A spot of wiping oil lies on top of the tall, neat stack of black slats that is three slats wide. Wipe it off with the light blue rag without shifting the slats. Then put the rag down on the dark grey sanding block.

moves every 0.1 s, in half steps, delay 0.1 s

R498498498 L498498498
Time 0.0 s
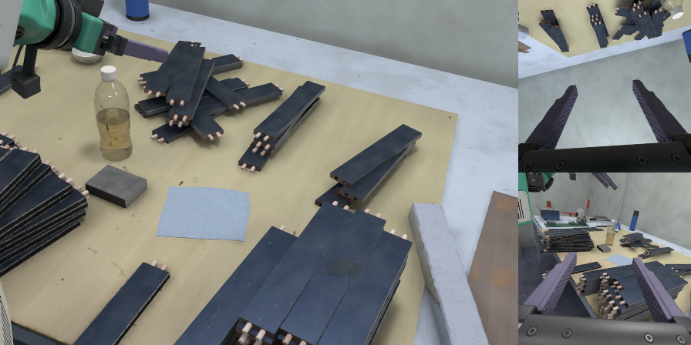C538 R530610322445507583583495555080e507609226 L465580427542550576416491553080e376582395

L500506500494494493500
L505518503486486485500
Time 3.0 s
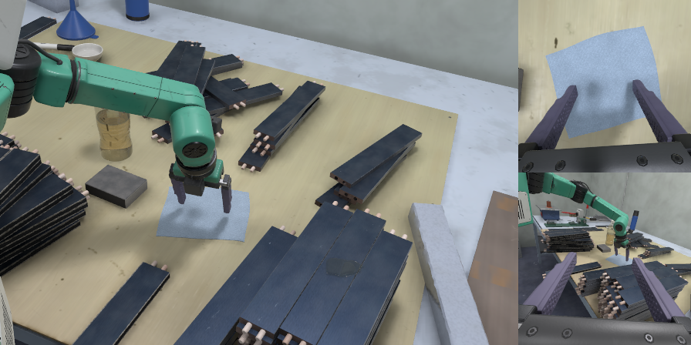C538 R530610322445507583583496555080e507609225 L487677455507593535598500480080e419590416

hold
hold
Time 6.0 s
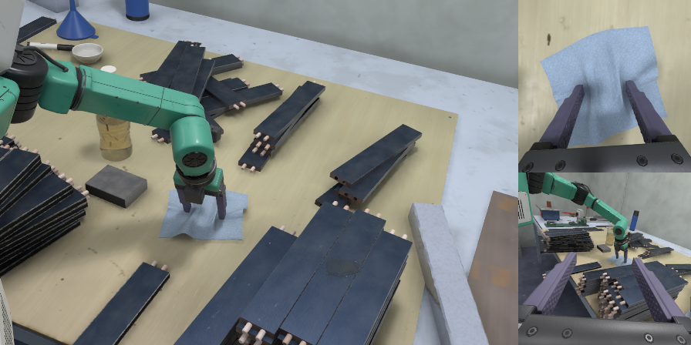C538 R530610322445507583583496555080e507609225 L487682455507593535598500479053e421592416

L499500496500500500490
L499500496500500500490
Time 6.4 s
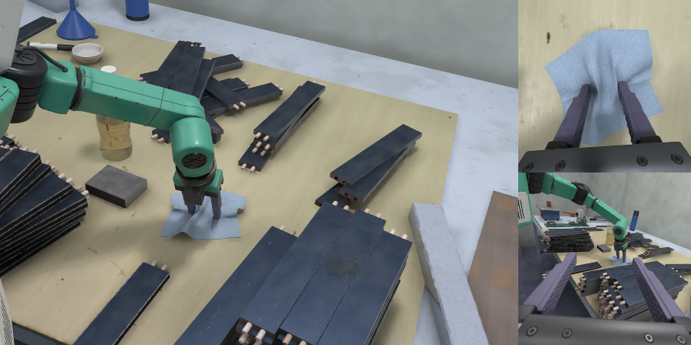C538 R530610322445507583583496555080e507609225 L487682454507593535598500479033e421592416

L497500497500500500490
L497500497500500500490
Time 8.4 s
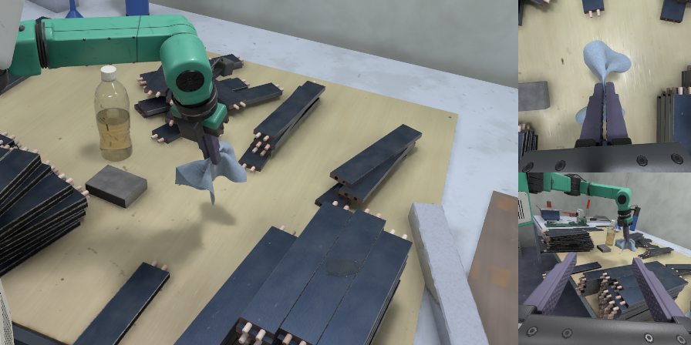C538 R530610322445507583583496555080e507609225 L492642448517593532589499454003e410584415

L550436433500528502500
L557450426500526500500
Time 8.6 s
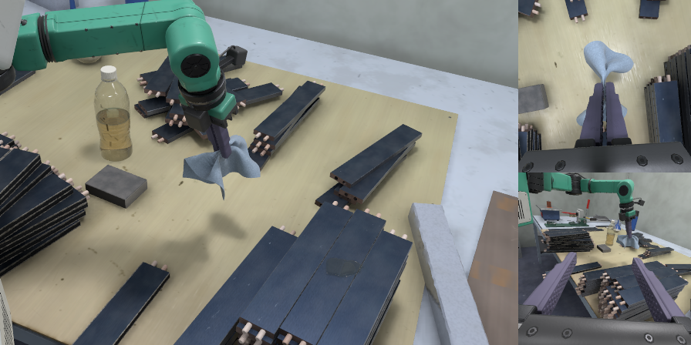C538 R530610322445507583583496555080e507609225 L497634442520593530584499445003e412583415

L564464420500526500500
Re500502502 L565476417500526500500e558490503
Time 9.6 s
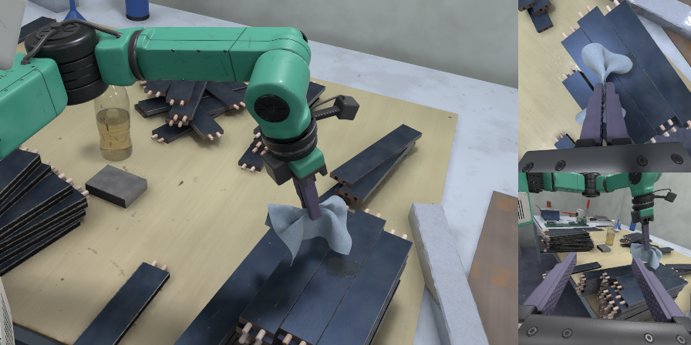C538 R530610322445507583583496555080e507609225 L532629398532593517547500412003e444582413

L555544426500526498500e557510473
L545556438500522498500
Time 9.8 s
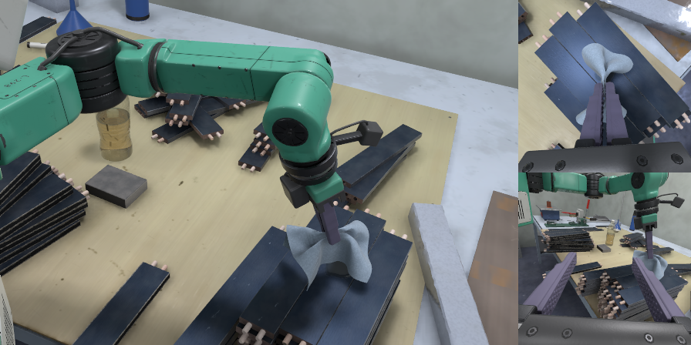C538 R530610322445507583583496555080e507609225 L538633389533593514538500408003e450582410

L528560461
L512556481
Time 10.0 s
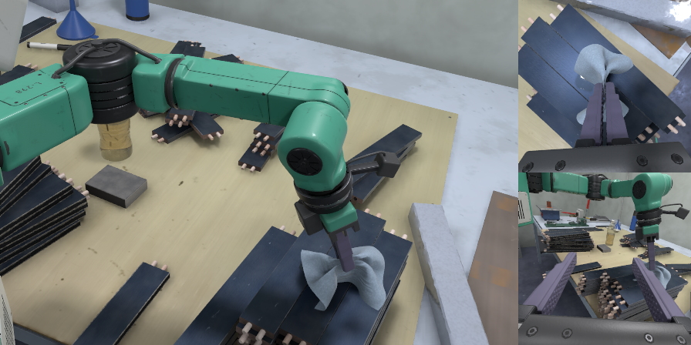C538 R530610322445507583583496555080e507609225 L543640383534593511532500405003e456584407

L503542495
L498528500
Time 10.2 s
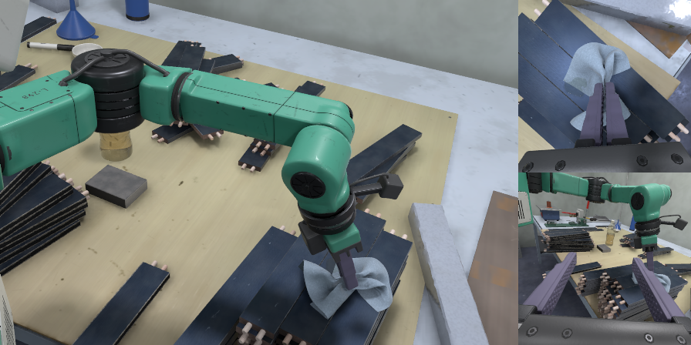C538 R530610322445507583583496555080e507609225 L544645381534593511531500405003e458587406

hold
hold
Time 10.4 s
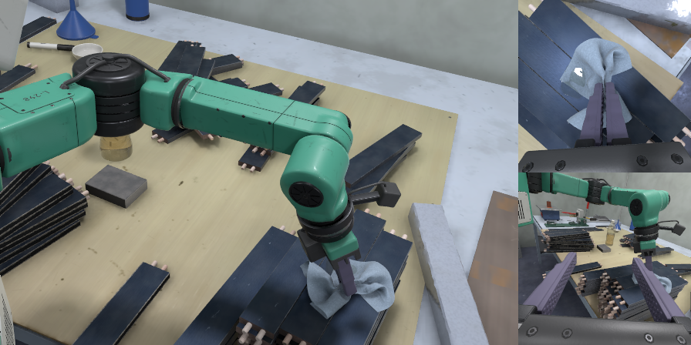C538 R530610322445507583583496555080e507609225 L544648381535593511532500405003e458588406

L498498500
hold
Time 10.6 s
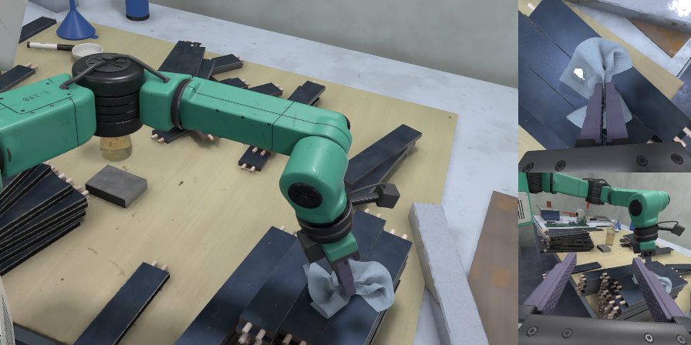C538 R530610322445507583583496555080e507609225 L544648381535593511532500405003e458588406

hold
hold
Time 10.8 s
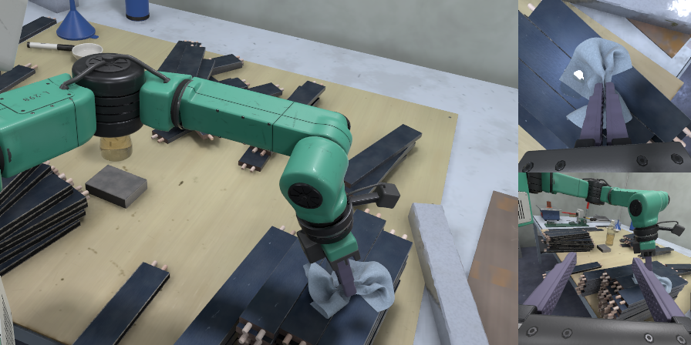C538 R530610322445507583583496555080e507609225 L544648381535593511532500405003e458588406

L497500503
hold
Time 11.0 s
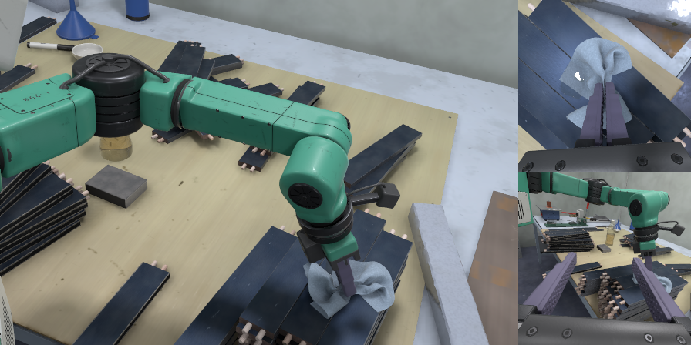C538 R530610322445507583583496555080e507609225 L544648381535593511532500405003e458588406

hold
hold
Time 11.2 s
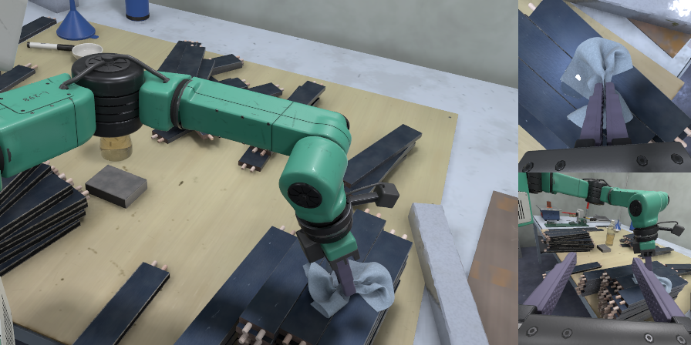C538 R530610322445507583583496555080e507609225 L544648382535593511532500405003e458588406

hold
hold
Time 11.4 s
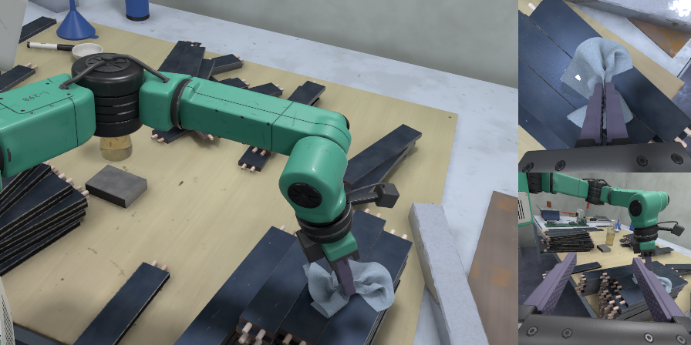C538 R530610322445507583583496555080e507609225 L544648382535593511532500405003e458588406

hold
L498500500
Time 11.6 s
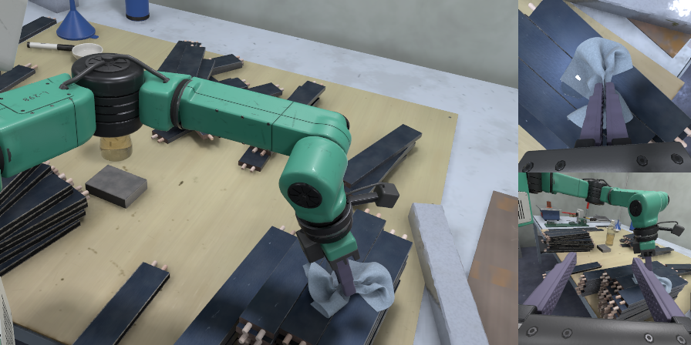C538 R530610322445507583583496555080e507609225 L544648382535593511532500405003e458588406

L498504502
L499508506
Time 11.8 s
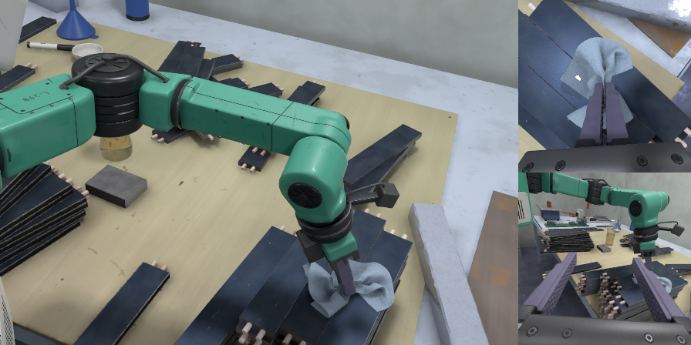C538 R530610322445507583583496555080e507609225 L544648382535593511532500405003e458588406

L501506514
L506504527
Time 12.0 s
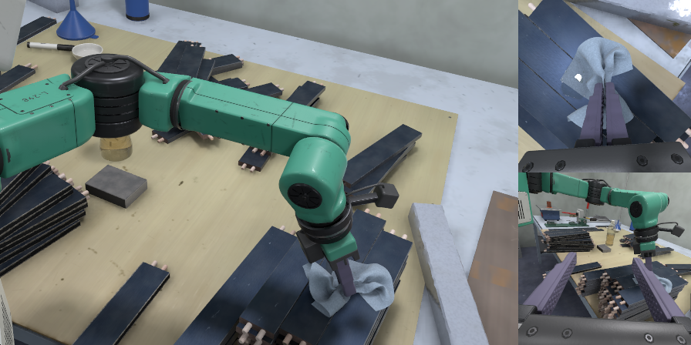C538 R530610321445507583583495555080e507609225 L544649382535593511531499405003e458588406

L517504547
L524506560
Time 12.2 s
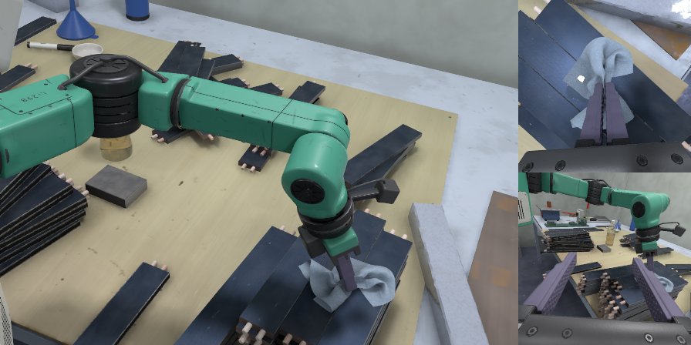C538 R530610321445507583583495555080e507609225 L545649385535593511531500405003e458589406

L525506566
L522506563
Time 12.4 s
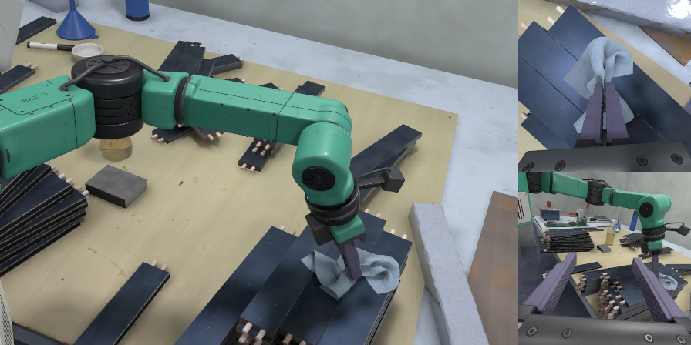C538 R530610322445507583583496555080e507609225 L548649392535593511531499405003e458589406

L517506549
L507506529
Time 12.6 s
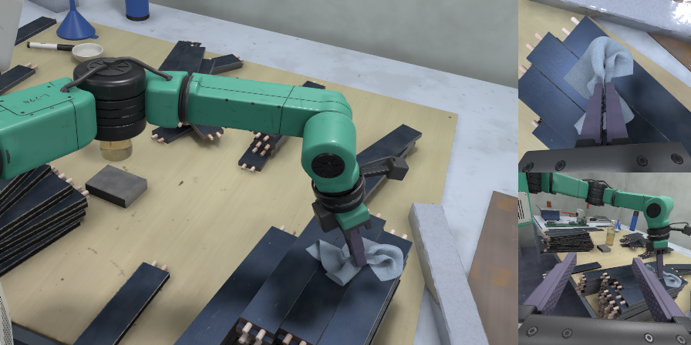C538 R530610321445507583583495555080e507609225 L551649398535593511531499405003e459589405

L493506506
L480506484
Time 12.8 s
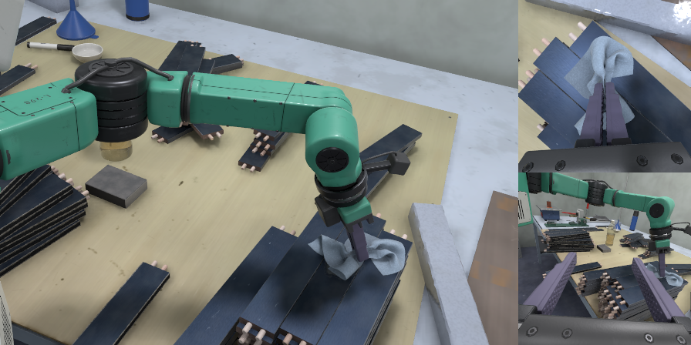C538 R530610321445507583583496555080e507609225 L551649400535593511531499405003e459589405

L466504460
L458504444
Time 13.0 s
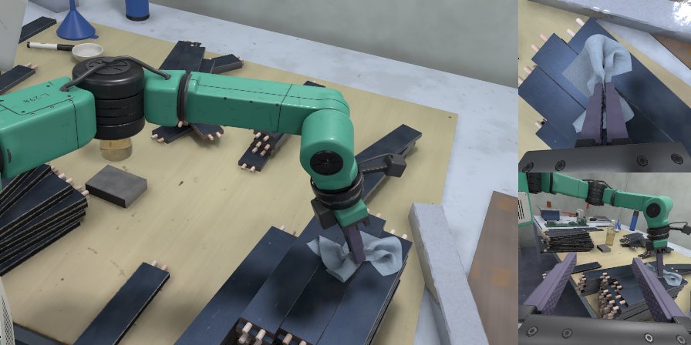C538 R530610322445507583583496555080e507609225 L549649398535593511532500405003e458589406

L455506438
L460504443
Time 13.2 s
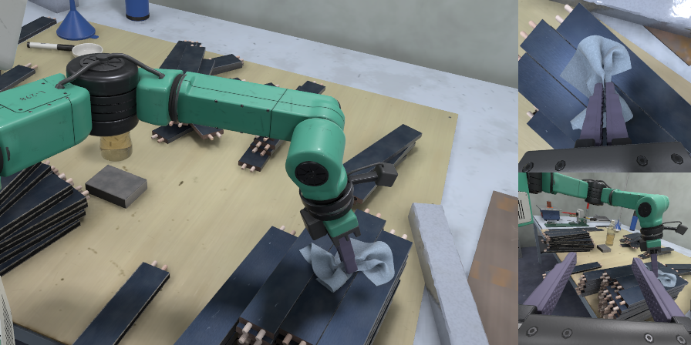C538 R530610322445507583583496555080e507609225 L545649392536593512532500405003e456589407

L467504456
L479504478
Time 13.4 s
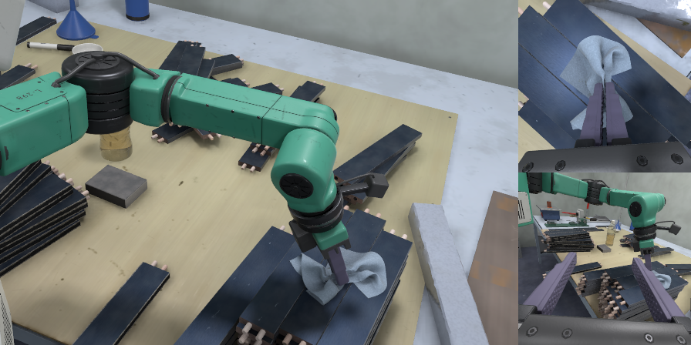C538 R530610322445507583583496555080e507609225 L542649386536593512532500405003e454589408

L490506502
L503506524
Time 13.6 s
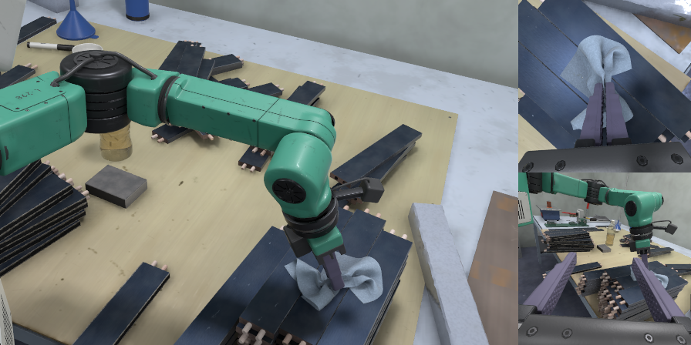C538 R530610322445507583583496555080e507609225 L540649385536593512532500405003e454589408

L515506548
L525506564
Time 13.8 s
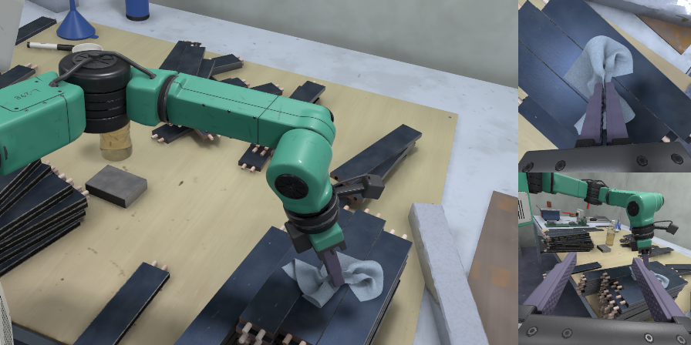C538 R530610321445507583583495555080e507609225 L541649387535593511531500405003e453589408

L528506569
L525506564
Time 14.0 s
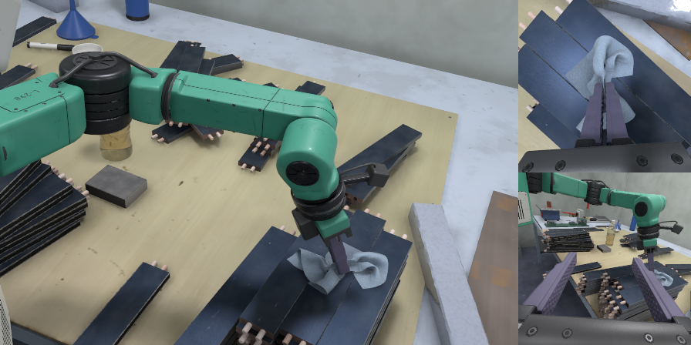C538 R530610321445507583583495555080e507609225 L544649394535593511531499405003e454589408

L517506549
L505506530
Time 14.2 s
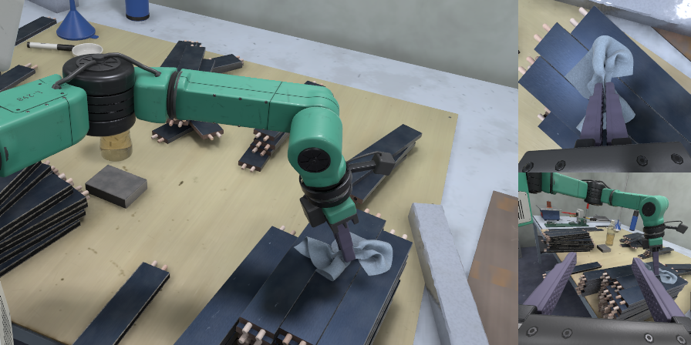C538 R530610322445507583583496555080e507609226 L547649400535593511532499405003e455589408

L491506504
L480504482
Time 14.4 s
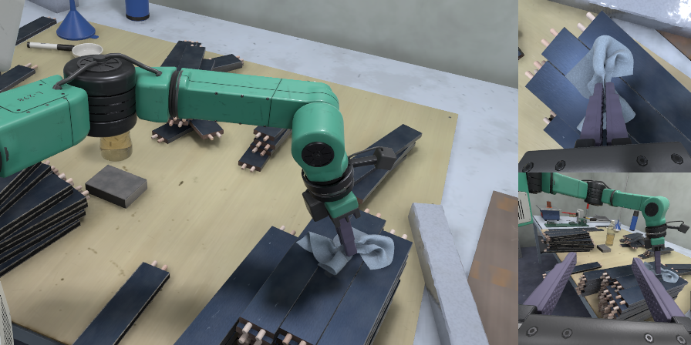C538 R530610321445507583583495555080e507609225 L547649402535593511531499405003e455589407

L466504460
L459504446
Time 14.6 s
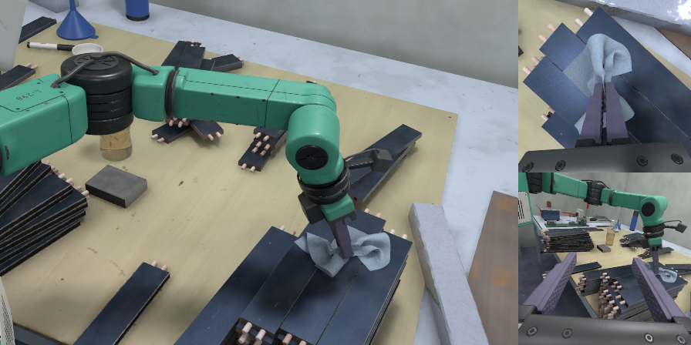C538 R530610322445507583583496555080e507609225 L545649400535593511532500405003e454589408

L455504438
L460504441
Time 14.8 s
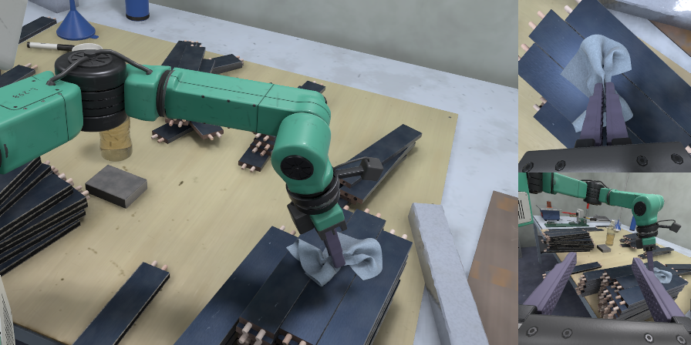C538 R530610322445507583583496555080e507609225 L541649394536593512532500405003e451589409

L467504456
L478504476
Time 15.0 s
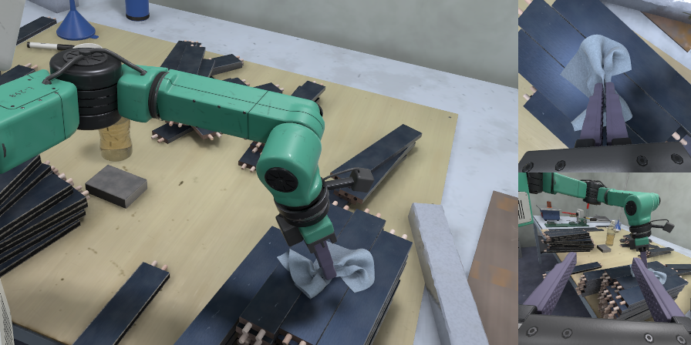C538 R530610322445507583583496555080e507609225 L537649388536593512532500405003e450589410

L492504502
L504504526
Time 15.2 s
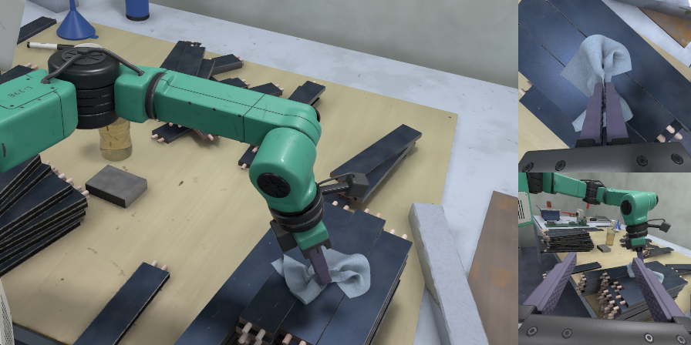C538 R530610322445507583583496555080e507609225 L536649387536593512532500405003e449589411

L515504548
L524504562
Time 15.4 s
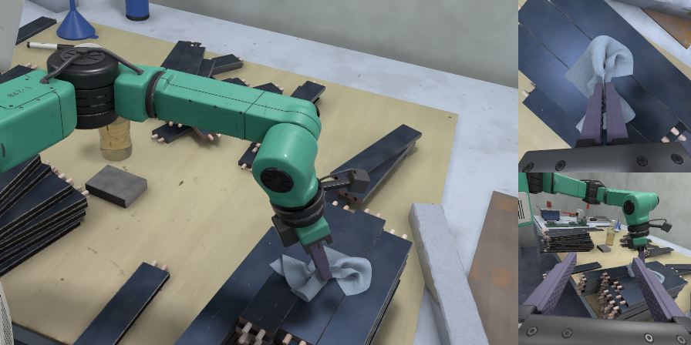C538 R530610321445507583583495555080e507609225 L537649390535593511531500405003e449589411

L528506568
L525506564
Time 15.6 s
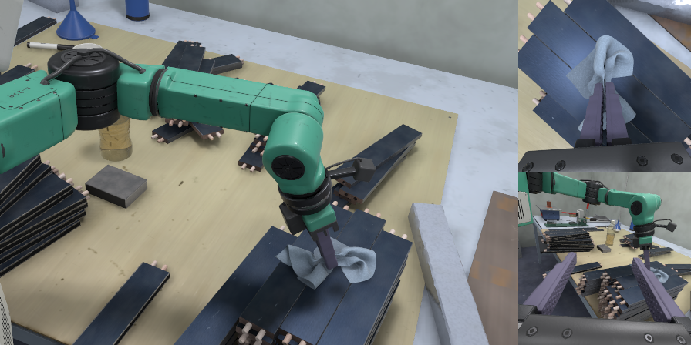C538 R530610322445507583583495555080e507609225 L540649397535593511532499405003e449589410

L517506549
L510506533
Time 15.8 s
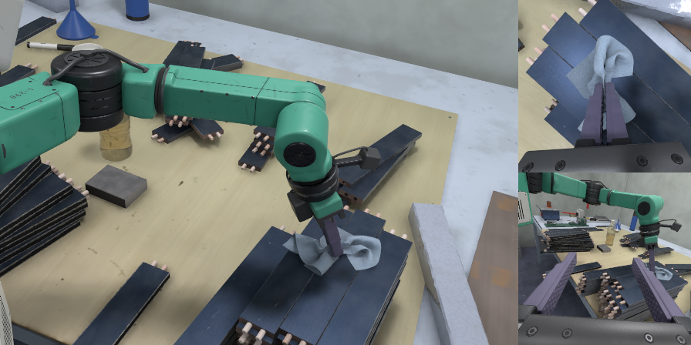C538 R530610322445507583583495555080e507609225 L542649403535593511531499405003e450590410

hold
hold
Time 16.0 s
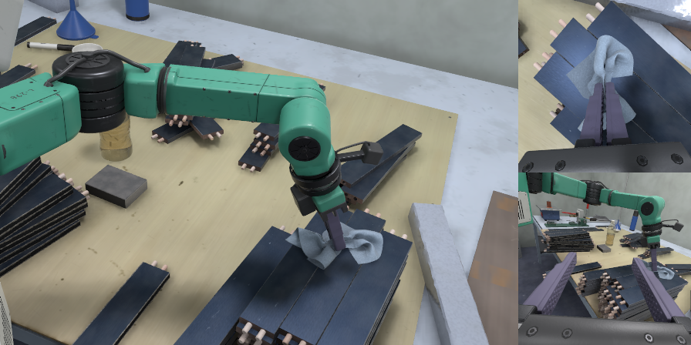C538 R530610321445507583583495555080e507609225 L543649405535593511531499405003e451590410

L497506505
hold
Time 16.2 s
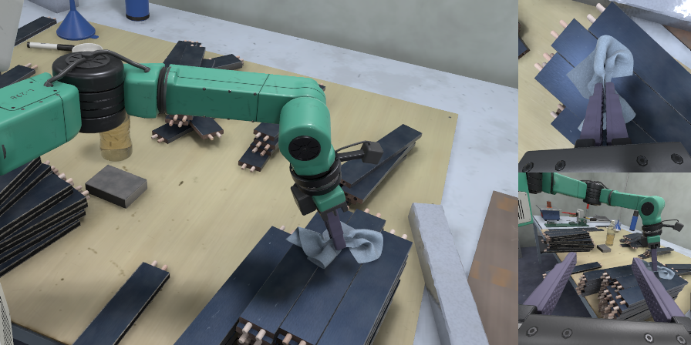C538 R530610321445507583583495555080e507609225 L543649405535593511531499405003e451590410

hold
hold
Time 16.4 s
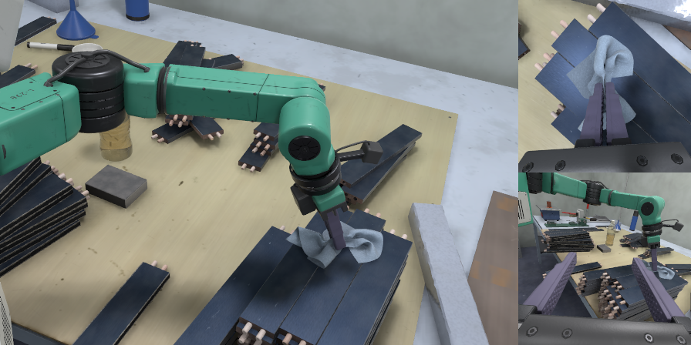C538 R530610321445507583583495555080e507609225 L543649405535593511531499405003e451590410

hold
L497484503
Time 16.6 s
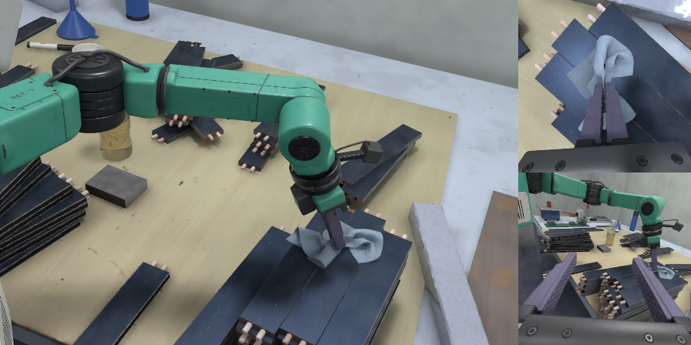C538 R530610321445507583583495555080e507609225 L543649405535593511531499405003e451590410

L495464505500498500500
L484444512500490498500
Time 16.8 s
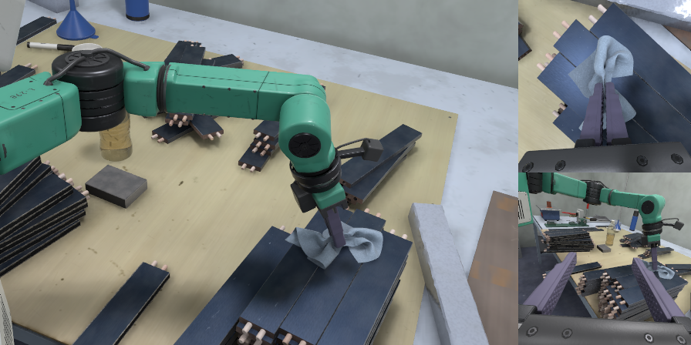C538 R530610322445507583583496555080e507609225 L543647406535593511532500405003e451589410

L468432520500480498500
L451434528498470498500
